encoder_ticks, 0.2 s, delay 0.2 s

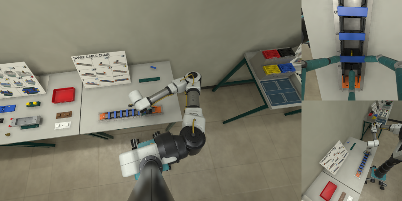R joints 73 33 -100 134 70 -98 142, 351 -77 54, -2 -20 -98, 79 -61 10, 47, tips 0 -36 199, 32 21 199, -13 8 195. Torso joints 445. Base. Camera 34 -22 1094, 34 -10 -93, -28 -96 0
2874,2421,915,3577,2842,933,3660,47,0,-36,199,32,21,199,-13,8,195,445,0,0,2048

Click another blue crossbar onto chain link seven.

2865,2421,908,3575,2830,937,3664,32,0,-21,196,18,1,195,-13,7,195,445,0,0,2048
